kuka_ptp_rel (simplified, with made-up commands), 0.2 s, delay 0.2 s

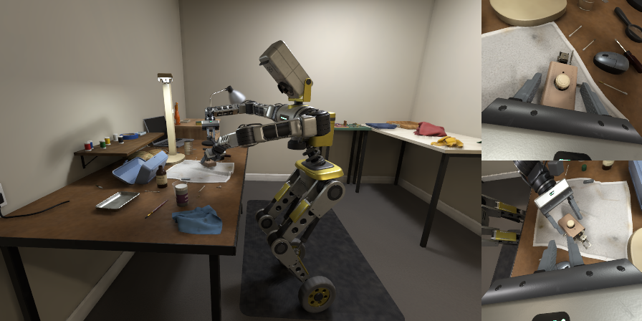R joints 106 72 -113 76 -37 83 -92, 449 -356 160, 1 72 -69, 100 -2 0, 22. L joints 80 -8 -104 70 -124 29 36, 477 -249 40, 35 -68 -64, -89 -45 -1, 76. Torso joints 296. Base. Camera 550 1095 424, -19 -94 -28, -98 20 0

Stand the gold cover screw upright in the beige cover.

L: PTP_REL {A1 1.88, A2 1.54, A3 0.86, A4 2.60, A5 1.93, A6 1.19, A7 -0.64}
